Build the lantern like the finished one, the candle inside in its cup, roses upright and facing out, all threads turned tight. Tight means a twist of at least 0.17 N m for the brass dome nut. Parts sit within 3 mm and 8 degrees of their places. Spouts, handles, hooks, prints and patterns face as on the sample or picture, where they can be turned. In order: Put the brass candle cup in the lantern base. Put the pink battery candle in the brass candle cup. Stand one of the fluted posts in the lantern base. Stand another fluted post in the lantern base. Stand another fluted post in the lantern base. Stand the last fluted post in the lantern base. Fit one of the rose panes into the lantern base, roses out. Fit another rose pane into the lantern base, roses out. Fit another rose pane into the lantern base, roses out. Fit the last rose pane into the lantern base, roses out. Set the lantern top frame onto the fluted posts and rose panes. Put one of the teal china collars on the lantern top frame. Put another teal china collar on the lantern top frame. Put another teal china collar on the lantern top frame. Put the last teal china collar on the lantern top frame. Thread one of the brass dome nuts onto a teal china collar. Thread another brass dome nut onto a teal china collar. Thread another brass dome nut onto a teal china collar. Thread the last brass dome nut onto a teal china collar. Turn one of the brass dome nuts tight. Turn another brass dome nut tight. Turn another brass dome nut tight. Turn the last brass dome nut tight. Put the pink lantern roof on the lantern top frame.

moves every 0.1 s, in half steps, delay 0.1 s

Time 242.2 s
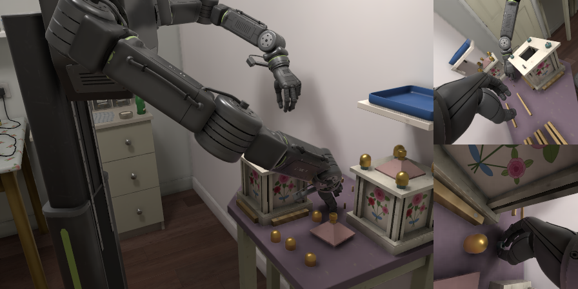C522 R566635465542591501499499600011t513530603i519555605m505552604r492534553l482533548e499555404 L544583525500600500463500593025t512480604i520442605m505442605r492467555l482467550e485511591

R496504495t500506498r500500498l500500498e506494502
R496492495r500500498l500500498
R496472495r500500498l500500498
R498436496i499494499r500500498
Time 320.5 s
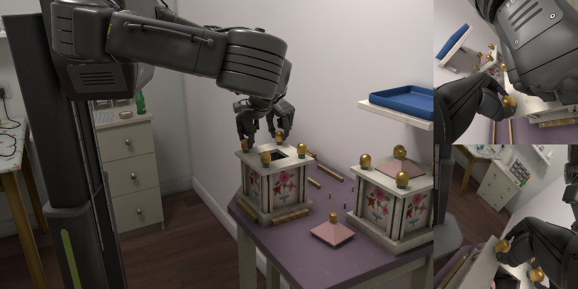C522 R512594483501600498469503595010t512524604i513556605m505536562r492534555l482533549e508525394 L535594493499600501437498578009t513475604i513443605m505464558r492466552l483467546e493538579

R496496499504634498500t503516495i503480493r500500498 L504496498497632501500m500500498
R498496499505642496500t503507499i500491498m500500501r499500500 L502496497497638501500t500495499i501507499m501500500
R500494500505644496500t504499500i499501500m500500502r500500501l500500501e465606527 L501496496494640501500t499500500i500499500m500500501r500500501l500500501
R501494498505584496500t503498500i499502500e485550519 L499496494494580501500t498501500i500499500
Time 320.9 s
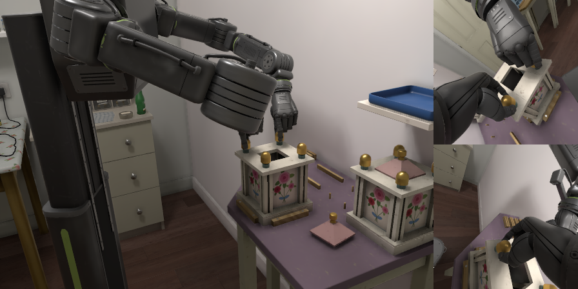C522 R511594483499600497540503592008t508525603i513555605m506536559r492534552l482533547e502538388 L535594494500600503506497600008t515474604i513443605m506464556r492466550l482467545e499533576

R501496498504494498500t502497500i499502499 L498496496496490502500t498501500i500498500
R499498497501416498500i499502499 L497498498500414500500i500499500m500500501
R497500498500376500500t501499500 L494500498502376501500i500501500
R498496499502366501500i500501500 L494498498498368499500
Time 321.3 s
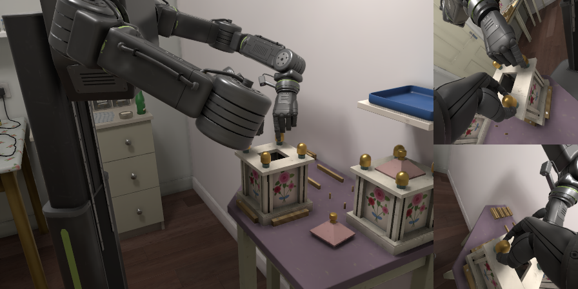C522 R511594483499600499554502584013t511522604i513558605m506536561r492534553l482533548e501541388 L536594493500600501521499598012t514477604i513441605m505464557r492466551l482467546e501534574

R506494499503370499500 L493496496496370499500
R509492501504374501500t501503501i500501501m500500502r500500502l500500502 L495496497497372498500t500495499i500504499m500500504r500500504l500501504
R506492502504370501500t501503500i500496500m500500501l500500501 L498494496497366498500t500488497i501512497m500500502r500499502l500500502
R499492504506404502500t502511498i502488498m500500499r500500499l500500499 L502492497496402495500t501481494i502519494m500499499r500499499l500499499
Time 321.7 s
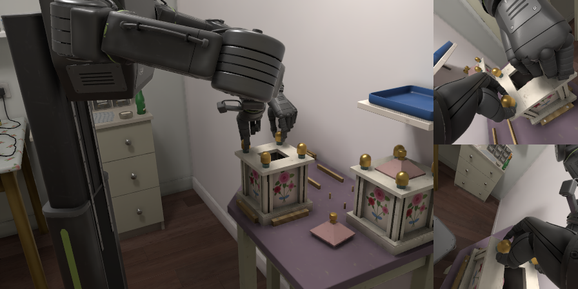C522 R511594482500600497482503598014t512522604i513560605m506536561r492534554l482533549e508525391 L535594493498600502449497586010t513476604i513442605m506464558r492467552l482467547e494535580

R496494502506484502500t503518494i503480494m500500497l501500498e504498508 L502494497496482495500i503519494m500500497l501499498e500500500
R497498501503562499500t502519493i503480493r500500497 L501496498499562497500t502481493i503519494l501499498
R494498498500606500500t502520493m500500497l501501498e487482458 L498496499500608500500t502480493m500500497r500500498l501499498
R493496500502620501500m500500497r500500498l500500498e469538449 L500496500498622499500r500500498
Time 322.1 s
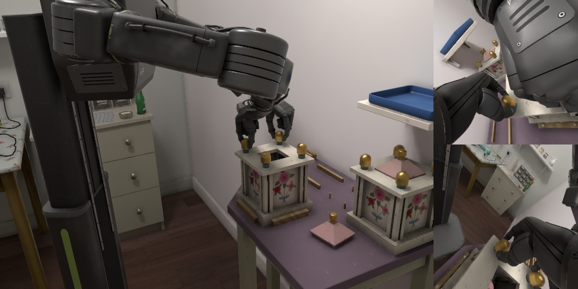C522 R512594482501600498460502592008t512526604i514556605m506536559r492534553l482533548e509525395 L535594493499600501430499571008t513475604i514444605m506464557r492466551l482466546e494538579

R493496500504626501500r500500498l500500498 L503494499497626501500m500500497r500500498l500500498
R497496501504634498500t503515495i501486496l500500499 L502494497496630499500t502486496i502515496m500500499l500500499
R500496500503640495500t503505499i500495499m500500501r500500501l500501500 L501494496496636499500t500495499i501505499m500500501r500500501l500500501
R502494501503630495500t502499500i501500500l500500501e471594529 L499494494494626501500t498500500i500499500
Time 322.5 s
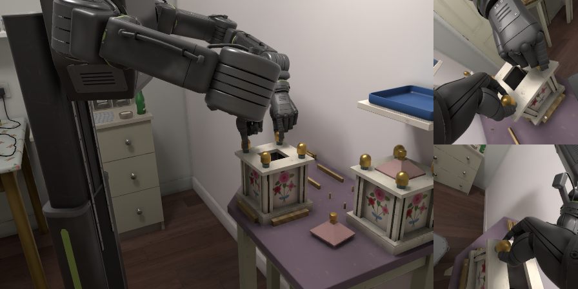C522 R511594482499600497528503596008t509526603i513556605m506536556r492534551l482533546e503534388 L535594493500600503494497600008t515474604i513443605m506464554r492466549l482466544e499530577

R502494501505556496500t502498500i501501500e492532512 L498494496494552501500t498501500i500499500
R500496500504468498500t502498500i501502500 L498496496497466501500t498501499i500498500
R497500498500402500500i500502500 L498498499500402500500t498501499i500497500
R497498498500374500500t501500500i499500500 L496498499500376500500i500499500
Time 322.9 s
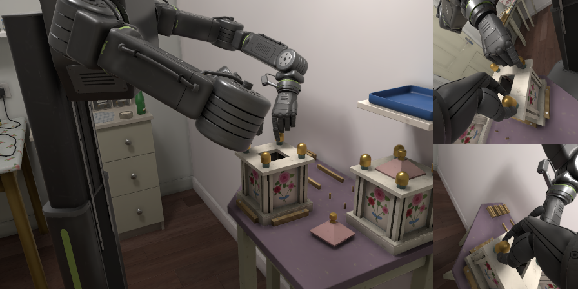C522 R511594483500600499563501578012t510523604i514558605m506536558r492534552l482534546e501542389 L535594493500600500532500595012t514477604i513442605m506463556r492466550l482465545e503532572

R499496497502370501500 L494496498498372499500e456510541
R506494499503376499500i500498500 L495496497497376498500i500501500
R509492501503378499500t501502501i499496500m500500505r500500504l500499504 L496496495497374498500t500500501i499500500m500500507r500501505l500502505
R506494502504372501500t502502500i500498500r500500503l500499503 L501496496497368498500t501494499i501507498m500500506l500502504
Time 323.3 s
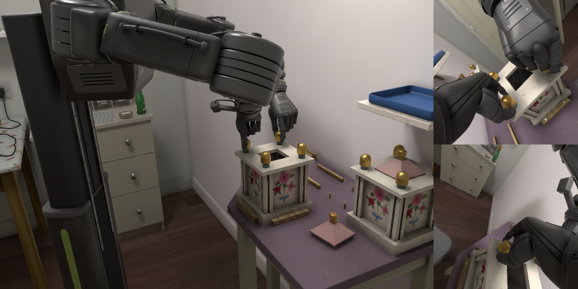C522 R510594482500600497496503600012t511523604i513559605m506536558r492534552l482533547e507525390 L535594493499600502462498593013t513477604i513441605m506463556r492466550l482465545e496533579

R501492503505412503500t502508498i501491498m500500502r500501501l500500501 L502494497498410496500t501486496i502515496m500500502r500500501l500501501
R497494501505494503500t502515495i502484495m500500498r500500498l501500498 L502494497498492496500t502481494i503520494m500500497r500500497l501500498
R496496499503568499500t502519493i503480493 L500496500499568497500m500500497r500500497
R494498498500606500500t501518494m500500497r500500498l501500498e488476456 L499496502499608497500t501482494m500500497r500500498l501499498
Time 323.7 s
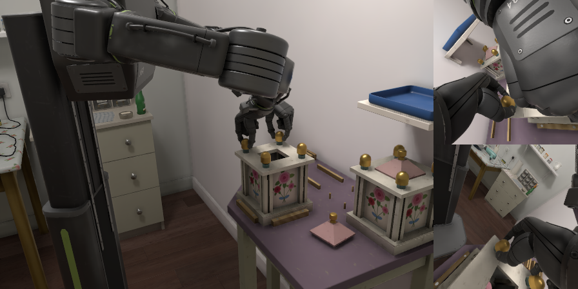C522 R512594482501600499450501586010t513525604i513557605m506536561r492534554l482533549e509526396 L535594493499600500423499563008t513475604i514444604m506464559r492466553l482467548e493539578

R493496500502618501500t502518494i503480494m500500497r500500498l500500498e472532451 L502496501498620499500t501482493i502517494m500500497r500500498l500500498
R493496500504626501500r500500498 L504496501498626499500t501483494i502518494r500500498l500500498
R497496501504636498500t503513496i501486496 L504494498497634501500t501488496i501513496l500500499
R502494501505644496500t503504499i501496499m500500501r500500501l500500501 L502494497496640499500t499497499i500504499m500500501r500500501l500500501
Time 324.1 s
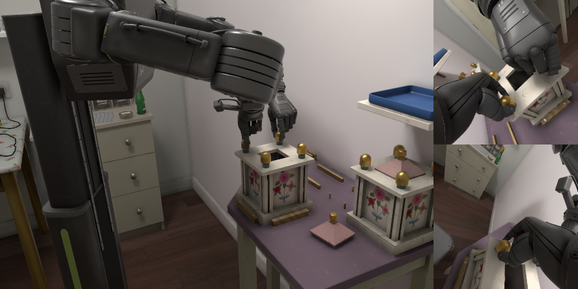C522 R511594482499600497510503599008t509526603i513556605m506536557r492534551l482533546e506529389 L535594493499600502476498597007t514473603i514444605m506464556r492467550l482467545e497532578

R502494501505628496500t502499500i500501500e472592527 L501494496494624501500t498501500i501500500
R503494499505548496500t502498500i501501500 L501494496494546501500t498501500i501499500
R500496500502460497500t501498500i500502500e513458487 L501494496497460501500t498501500i500498500m500500501e487490520
R498498499501398498500t501499500 L498498499500398500500
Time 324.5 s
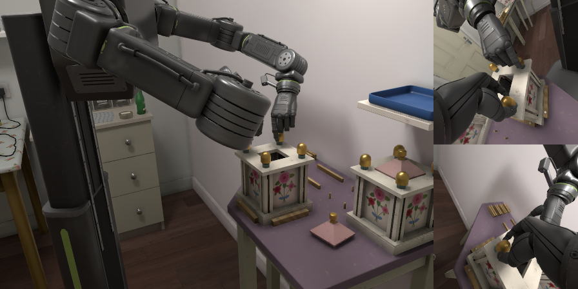C522 R511594483499600499568502573011t510524604i513558605m506536558r492533552l482533547e501543390 L535594493500600501538499592010t515476604i514443605m506464556r492467551l482467546e503533571

R497498498500374500500i500500499 L497498498498374499500i500499500
R501494498503374499500t501498500i500499500m500500501 L495496497496374499500e458510539
R506492499504382501500i500498500 L493494496496380499500
R509494501504382501500t501502501i499497501m499500504r499500503l500500503 L495496497497378498500t499501500i499503500m500500505r499500505l500500504
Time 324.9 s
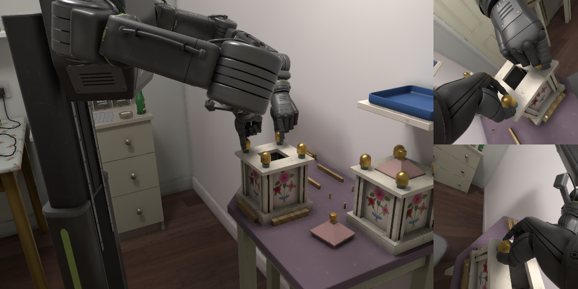C522 R510594482500600497511503599012t511523604i513559605m506536558r492534552l482533547e506527389 L535594493500600502477498597011t513476604i514441605m506464557r492467551l482467546e497531578

R505494503504374501500t501499501i499500500 L499496497497370498500t500501500
R498494503506414502500t501505499i500494498m500500502r500500502l500500502 L502494497498410496500i499499500
R496494502506494502500t502511497i502487496m500500498r500501498l500501498 L504496498498494496500t501492498i501507498m500499500r500499500l501500500
R496498499502568501500t502518494i503481494r500500497l501500498 L500498500499568497500t501484496i502515496m500500498r500500497l500500498
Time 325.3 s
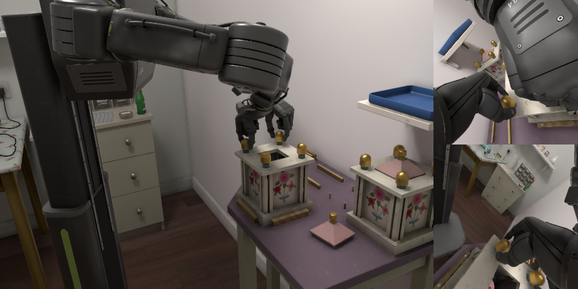C522 R512594482501600499449502586012t512523604i512559605m505536562r492533555l482533550e510525397 L535594493499600501422499563012t513477604i513441605m506464562r491467556l482467550e493539578

R495498497500604500500t502518494m500500497l501500498e491472463 L498498499500604500500t502480493i503519494m500500497l501500498
R491496499502614501500t502518494i502482494m500500497r500500498l501500498e476526453 L500498500498614499500t501482494l501500498
R493496500503622499500t503518494r500500498e461582453 L503496499498622499500m500500497r500500498l501500498
R496496499504632498500t504513496i502486496 L502496497497630501500t501488496i501514496m500500498
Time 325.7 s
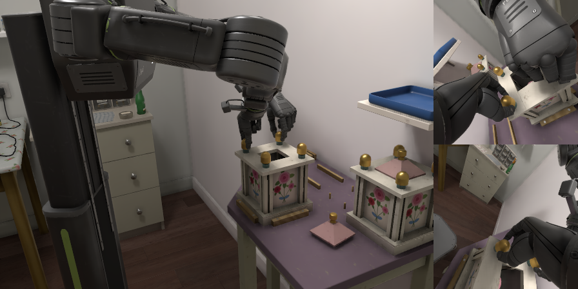C522 R511594482500600497492503600008t511525604i513556605m505536558r492534552l483533547e508523392 L535594493499600502458498591007t513473603i514443605m506464559r491467553l482467548e495533579

R500496500505642496500t503504499i502495499m500500501r500500501l500500501 L501496496497638501500t500496499i500505499m500500501r500499500l500500501
R502494501506632494500t502499500i501500500 L499494494494628501500t499500500i500499500r500500501
R503494499505558496500t501498500i500501500e486542510 L498496496494554501500t499501500i500498500
R501496498502468497500t501498500i500501500 L498496496497466501500
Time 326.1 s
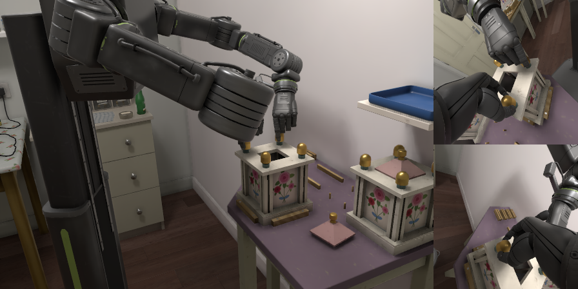C522 R511594483499600498562502579009t510525604i514557605m505536558r492534552l482533547e501542390 L535594493500600501531499595009t514475604i513442605m506464559r492466552l482467548e502532572

R498498499500402500500i500501500 L498500499502402501500e467482547
R497498498500374500500 L496498499501376498500i500501500
R498496499502372501500i500499500 L494496498498374499500i500502500e458506542
R504494498504378501500 L493496496497376498500
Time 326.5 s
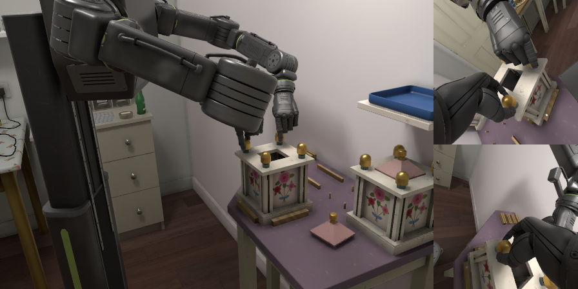C522 R511594482499600497532503595012t511523604i514559605m505536558r492534552l482533547e504533388 L536594493500600502497498600011t513476604i513441605m506464559r492467553l482467548e499531576

R509494501504378501500 L496496495497374498500t500498499i500503500
R506492502504372501500 L501496496497368498500
R499492504506386502500 L502494497496384495500t500499500i501503500
R494492501505426503500i500498499 L504494498496424495500i501503499
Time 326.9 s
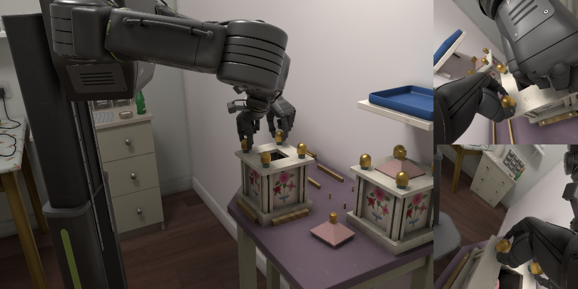C522 R512594482501600497462503592012t511523603i514559605m505536558r492534552l482533547e509524395 L535594493498600502432497574010t512475603i513441605m506464559r492467553l482467548e494537579

R494496501503464502500i500497499 L501494498t501499500i501503499
R496498499502488501500 Li500503499
Lt501497499
Rt500501500i500500501 Lt501496499
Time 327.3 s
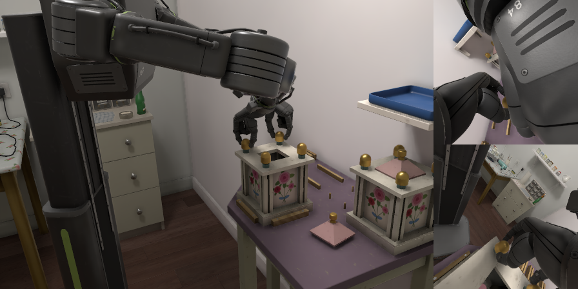C522 R511593483500600500434500576012t511522604i513557604m505536558r492534552l482533547e510527399 L535593493500600499412500548012t512477604i514443605m506464559r492467553l482467548e493542577

hold
Rt502498501i499500501m500501504r500500503l500500503 Lt500497500i499501500m500500503r500500502l500500502
R498500499500504500500t501499501i499500500 L498500499500502500500t501490498i500508498m500500501r500499501l500500501
R498500499500512500500t502508499i501492498m500500502r500500501l500500501 L498500499502512501500t502483495i502515495m500500498r500499499l500500498
R499500497500548500500t502517495i502484495m500500498r500500498l500500498e494484472 L498500499502548501500t502481493i503518494r500500497l501500498
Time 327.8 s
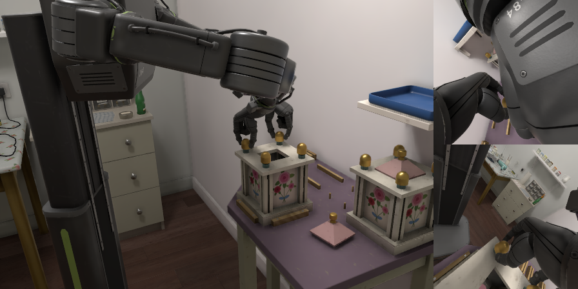C522 R511594483500600500435500576014t512521605i513557605m505537562r492534555l482533550e510527399 L535593493500600500412500548010t513476604i513443604m506464561r492466554l482467549e493542577

R499500497499586497500t503522493i503480493 L497500498502586501500t502481493m500500497r500500498l501500498
R498500496499608497500m500500497r500500498l501500498e492456457 L497500498500610500500t501482494m500500497r500500498l501499498
R494498498503614499500t502518494m500500497r500500498l501501498e481498452 L498498499498614499500i502518494r500500498l500500498
R494498498503618502500r500500498e465562451 L500498500498618499500t504483495m500500497r500500498l500500498
